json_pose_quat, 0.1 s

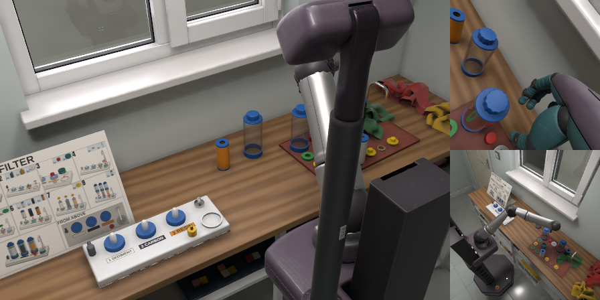R 600 -320 1013, -1 1 -100, 86 52 0, 42, tips 15 18 124, 24 75 125, 6 75 125, -10 40 66, -22 39 60. Base. Camera -507 595 1868, 70 -37 -61, -49 -87 -4
{"arm": {"position": [0.600, -0.320, 1.013], "rotation": [0.006, -0.492, -0.871, -0.001], "gripper": 0.042, "thumb": [0.015, 0.018, 0.124], "index": [0.024, 0.075, 0.125], "middle": [0.006, 0.075, 0.125], "ring": [-0.010, 0.040, 0.066], "little": [-0.022, 0.039, 0.060]}, "base": [0.000, 0.000, 0.000]}

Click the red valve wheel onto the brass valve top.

{"arm": {"position": [0.604, -0.343, 0.963], "rotation": [0.003, -0.504, -0.864, 0.002], "gripper": 0.041, "middle": [0.006, 0.076, 0.125], "little": [-0.021, 0.039, 0.060]}}
